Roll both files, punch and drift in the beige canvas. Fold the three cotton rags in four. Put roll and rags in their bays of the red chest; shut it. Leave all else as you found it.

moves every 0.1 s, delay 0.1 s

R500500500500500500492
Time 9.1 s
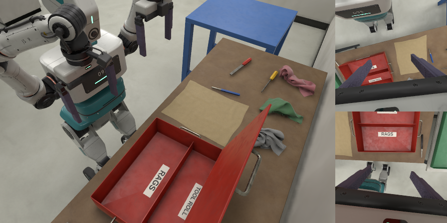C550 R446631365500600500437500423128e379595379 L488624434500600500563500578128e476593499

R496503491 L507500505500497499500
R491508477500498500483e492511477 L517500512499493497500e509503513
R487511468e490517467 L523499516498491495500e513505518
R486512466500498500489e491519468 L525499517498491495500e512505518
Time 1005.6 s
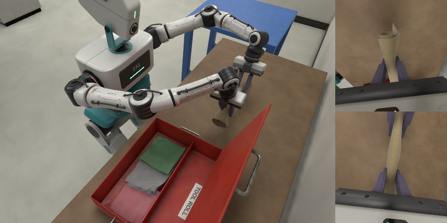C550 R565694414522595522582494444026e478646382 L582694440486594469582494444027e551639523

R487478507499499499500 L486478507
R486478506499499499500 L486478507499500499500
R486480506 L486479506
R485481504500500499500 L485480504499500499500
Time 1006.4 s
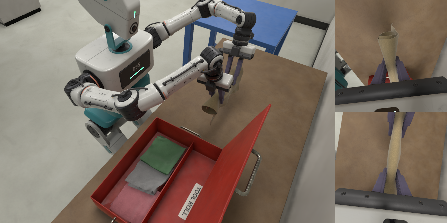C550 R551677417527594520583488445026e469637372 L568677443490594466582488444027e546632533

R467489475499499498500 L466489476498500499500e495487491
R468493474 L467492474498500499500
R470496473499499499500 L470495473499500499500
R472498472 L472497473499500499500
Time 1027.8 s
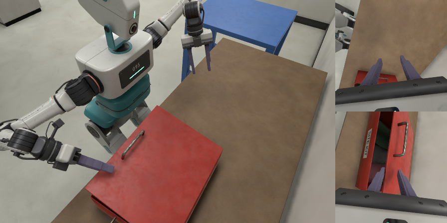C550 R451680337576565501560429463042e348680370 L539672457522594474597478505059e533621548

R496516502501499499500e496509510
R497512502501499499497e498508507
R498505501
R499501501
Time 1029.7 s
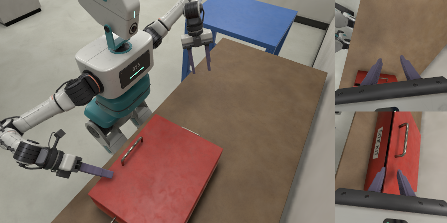C550 R448694339577564504561429463039e344685380 L539672457523594474597478505059e533621548

R499502501
R499503501
R498504501
R498505502
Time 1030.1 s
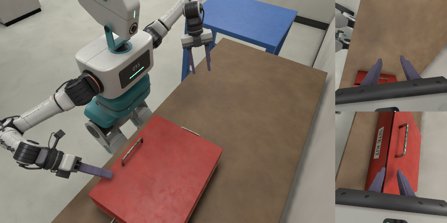C550 R447695340577564503560429464038e344686381 L539672457523594474597478505059e533621548

R497506502500500501503
R496507503501500502503
R494508504
R496504502
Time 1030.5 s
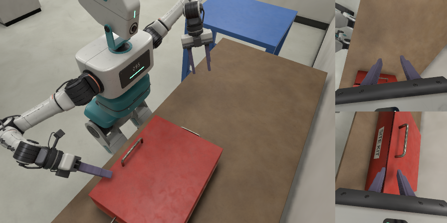C550 R446696340577564503560429464039e343686382 L539673457523594474597478505059e533621548

R497502503
R498501502
hold
hold
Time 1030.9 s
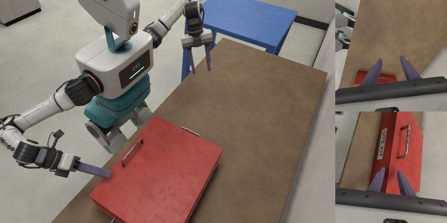C550 R445697341577564503561430463041e343687384 L539672457523594474597478505059e533621548

hold
hold
R495495500500500500503
R490491501500500500507
R488488502e500504502
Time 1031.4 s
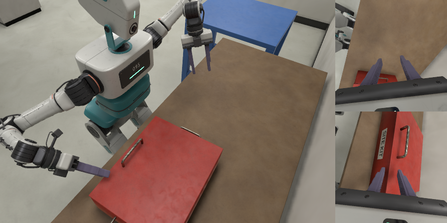C550 R443696341577564503561430463041e342687384 L539672457523594474597478505059e533621548

R488486501500500500511
R488485500
R489485499500500500512
R491484497503504504500
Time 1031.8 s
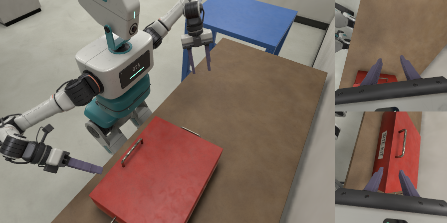C550 R438690342577564503561430463062e342688385 L539672457523594474597478505059e533621548

R491483494506508507511
R491481493507510509500
R490479493506510509512
R490479493506510509500
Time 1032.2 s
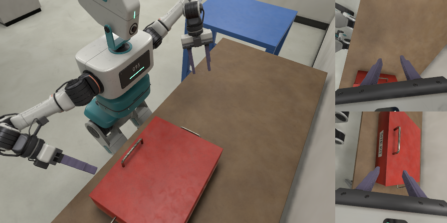C550 R434682339569572500562440450085e343681380 L539672457523594474597478505059e533621548

R491479493507511509512
R492480493507511509500
R492482494506510509511
R493485495506510509500
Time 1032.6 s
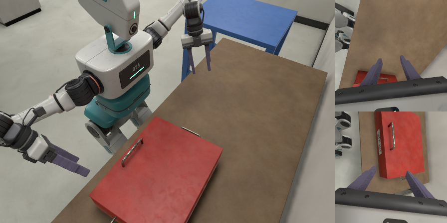C550 R429672336558581497560454434108e347673370 L539672457523594474597478505059e533621548

R494488496506510508500e513484483
R497494498504506505500e507489491
hold
hold
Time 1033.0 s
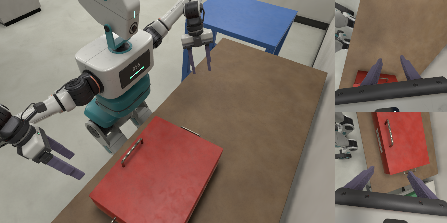C550 R427668335550587497556465425110e352666363 L539673457523594474597478505059e533621548

hold
hold
hold
hold
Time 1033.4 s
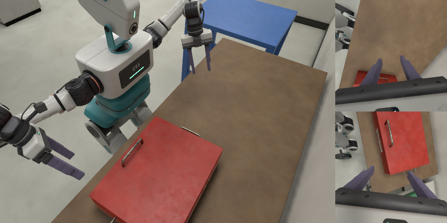C550 R427668335550587497556465425110e352666363 L539672457523594474597478505059e533621548

hold
hold
hold
hold
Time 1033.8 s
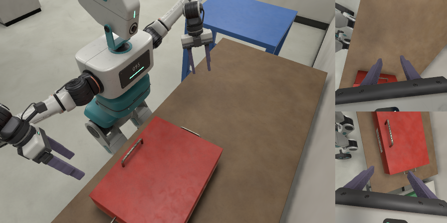C550 R427668335550587497556465425110e352666363 L539672457523594474597478505059e533621548

done
